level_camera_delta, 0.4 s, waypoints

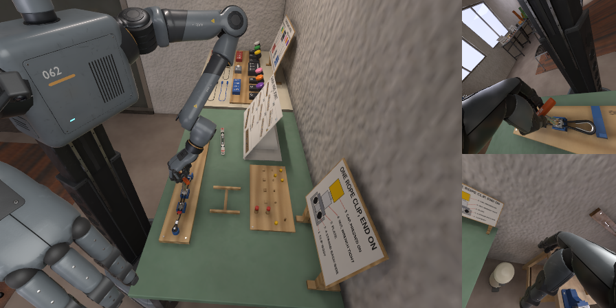R -163 262 106, 0 100 0, 88 0 -47, 96, tips 17 -13 122, 29 106 123, 6 107 125, -18 107 121. L -179 661 581, 1 100 -1, 85 0 52, 9, tips 17 -32 124, 25 -59 125, 6 -55 124, -14 -43 56. Base. Camera 794, 1 68 73, 100 -2 0

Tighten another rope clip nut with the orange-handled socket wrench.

R500500500500500500500 L500499500501570500491t503481493i499511496m500510495r500499500 B500500500
